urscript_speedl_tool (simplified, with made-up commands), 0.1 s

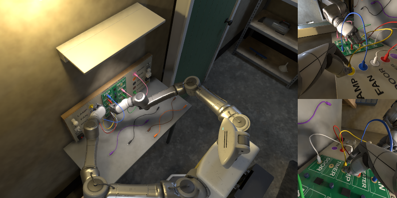R -179 1309 801, -71 50 51, -58 0 -81, 0, tips 17 39 135, 19 61 136, 7 49 68, -11 47 61. L -269 1200 714, -57 50 65, -75 0 -66, 0, tips 17 -39 134, 18 -60 137, 7 -49 68, -12 -47 60. Base. Camera 1492, 5 83 55, 100 -6 0

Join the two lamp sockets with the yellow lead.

right: speedl(in_tool([0.004, 0.000, -0.009, 0.00, 0.00, 0.00]), a=5)
right: rq_move(255)
right: set_thumb([-0.010, -0.080, 0.030])
right: set_index([-0.024, 0.089, 0.040])
right: set_middle([0.000, -0.010, 0.029])
right: set_ring([-0.001, -0.011, 0.028])
left: speedl(in_tool([0.002, 0.000, -0.009, 0.00, 0.00, 0.00]), a=5)
left: rq_move(255)
left: set_thumb([-0.030, 0.109, 0.030])
left: set_index([-0.017, -0.121, 0.041])
left: set_middle([0.000, 0.000, 0.000])
left: set_ring([0.000, 0.000, 0.000])
set_base([0.000, 0.000, 0.00])
